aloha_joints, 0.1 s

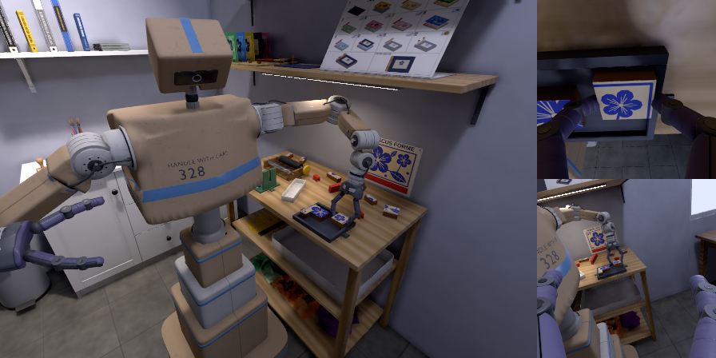R joints -10 57 53 115 -83 60 156, 263 -319 336, 20 98 -7, 95 -21 -24, 126, tips 0 -74 146, 0 74 147. L joints 103 79 -121 106 -63 13 -63, 294 421 38, 0 -31 -95, 100 0 -1, 48, tips 0 32 145, 0 -33 146. Torso joints 503. Base. Camera 758 -299 634, -70 55 -46, 62 79 -1
[1.805, 1.372, -2.117, 1.849, -1.098, 0.232, -1.098, 0.38, 0.000, 0.032, 0.145, 0.000, -0.033, 0.146, -0.169, 1.002, 0.923, 2.005, -1.457, 1.040, 2.726, 1.00, 0.000, -0.074, 0.146, 0.000, 0.074, 0.147, 0.503, 0.000, 0.000, 0.000]

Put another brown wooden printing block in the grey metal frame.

[1.788, 1.366, -2.122, 1.834, -1.078, 0.230, -1.107, 0.26, 0.000, -0.002, 0.131, 0.000, 0.016, 0.121, -0.169, 1.002, 0.923, 2.005, -1.457, 1.040, 2.726, 1.00, 0.000, -0.074, 0.146, 0.000, 0.074, 0.147, 0.503, 0.000, 0.000, 0.000]
